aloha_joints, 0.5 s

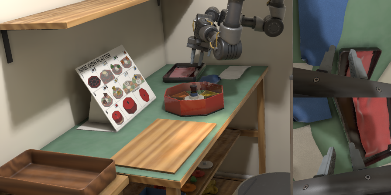R joints 6 3 -26 106 7 -98 100, 457 -131 127, 22 3 -97, 96 16 23, 29. L joints 9 1 -38 104 -19 -100 -25, 421 44 125, 25 2 -97, 96 14 25, 29. Torso joints 939. Base. Camera -645 1985 695, 55 -77 -31, -83 -55 -10
[0.163, 0.024, -0.672, 1.808, -0.334, -1.743, -0.430, 0.26, 0.106, 0.046, -0.449, 1.851, 0.127, -1.709, 1.740, 0.26, 0.939, 0.000, 0.000, 0.000]

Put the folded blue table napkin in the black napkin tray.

[-0.027, 0.062, -0.540, 1.902, -0.338, -1.738, -0.569, 0.26, 0.052, 0.088, -0.680, 1.845, 0.167, -1.696, 1.968, 0.26, 0.939, 0.000, 0.000, 0.000]
